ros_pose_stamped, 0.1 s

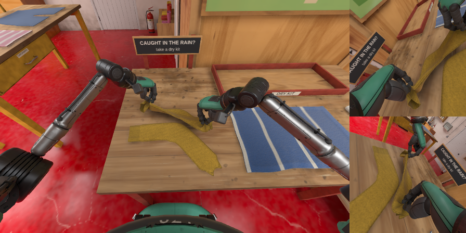R 434 -117 894, -2 -4 -100, 72 70 -5, 0, tips 14 41 123, 23 50 125, 6 52 124, -10 43 56, -22 42 51. L 546 111 895, 0 0 -100, -74 67 0, 0, tips 14 -48 121, 24 -55 125, 3 -51 122, -10 -43 56, -22 -42 51. Base. Head 0 46. Camera 122 0 1316, 62 0 -78, 0 -100 0
right_pose: {position: {x: 0.4345, y: -0.1172, z: 0.8938}, orientation: {x: -0.388, y: -0.921, z: 0.024, w: 0.001}}
right_gripper: {position: 0.0000}
right_thumb: {thumb_x: 0.0143, thumb_y: 0.0407, thumb_z: 0.1233}
right_index: {index_x: 0.0234, index_y: 0.0503, index_z: 0.1252}
right_middle: {middle_x: 0.0060, middle_y: 0.0516, middle_z: 0.1240}
right_ring: {ring_x: -0.0102, ring_y: 0.0432, ring_z: 0.0560}
right_little: {little_x: -0.0221, little_y: 0.0417, little_z: 0.0512}
left_pose: {position: {x: 0.5456, y: 0.1112, z: 0.8950}, orientation: {x: -0.404, y: 0.915, z: -0.001, w: 0.002}}
left_gripper: {position: 0.0000}
left_thumb: {thumb_x: 0.0143, thumb_y: -0.0480, thumb_z: 0.1205}
left_index: {index_x: 0.0237, index_y: -0.0546, index_z: 0.1246}
left_middle: {middle_x: 0.0028, middle_y: -0.0514, middle_z: 0.1223}
left_ring: {ring_x: -0.0100, ring_y: -0.0432, ring_z: 0.0562}
left_little: {little_x: -0.0223, little_y: -0.0416, little_z: 0.0510}
base: {forward: 0.0000, left: 0.0000, turn_left: 0.000}
head: {pan: 0.001, tilt: 0.800}

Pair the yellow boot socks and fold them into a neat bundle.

right_pose: {position: {x: 0.3984, y: -0.1216, z: 0.8915}, orientation: {x: -0.323, y: -0.946, z: 0.038, w: 0.008}}
right_thumb: {thumb_x: 0.0213, thumb_y: 0.0794, thumb_z: 0.1002}
right_index: {index_x: 0.0181, index_y: 0.0311, index_z: 0.1151}
right_middle: {middle_x: 0.0044, middle_y: 0.0340, middle_z: 0.1129}
right_ring: {ring_x: -0.0103, ring_y: 0.0434, ring_z: 0.0556}
right_little: {little_x: -0.0217, little_y: 0.0417, little_z: 0.0521}
left_pose: {position: {x: 0.4987, y: 0.1092, z: 0.8926}, orientation: {x: -0.428, y: 0.904, z: 0.001, w: -0.002}}
left_thumb: {thumb_x: 0.0201, thumb_y: -0.0769, thumb_z: 0.1023}
left_index: {index_x: 0.0195, index_y: -0.0360, index_z: 0.1152}
left_middle: {middle_x: 0.0049, middle_y: -0.0390, middle_z: 0.1151}
left_ring: {ring_x: -0.0101, ring_y: -0.0433, ring_z: 0.0560}
left_little: {little_x: -0.0218, little_y: -0.0418, little_z: 0.0516}
